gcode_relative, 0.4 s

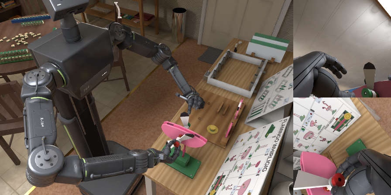R 540 -27 219, 3 100 0, 47 -1 -88, 21, tips 12 21 105, 20 55 106, 5 53 106, -8 34 49, -18 33 44. L 519 183 221, 22 -97 0, -44 -10 -89, 36, tips 13 -15 105, 20 -64 106, 5 -64 106, -8 -34 55, -18 -33 50. Base. Camera 733 -494 981, -41 59 -70, 84 53 -4

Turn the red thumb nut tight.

T1 G91 G1 X-1.5 Y1.6 Z0.4 A-0.9 B-32.1 C0.4 S36.0
T1 M100 (thumb) -0.2 -4.3 0.1
T1 M100 (index) 0.2 9.2 0.4
T1 M100 (middle) 0.0 11.5 0.5
T1 M100 (ring) 0.1 0.0 1.9
T1 M100 (little) -0.2 0.1 2.1
T2 G91 G1 X0.0 Y0.0 Z0.0 A0.0 B0.0 C0.0 S36.3
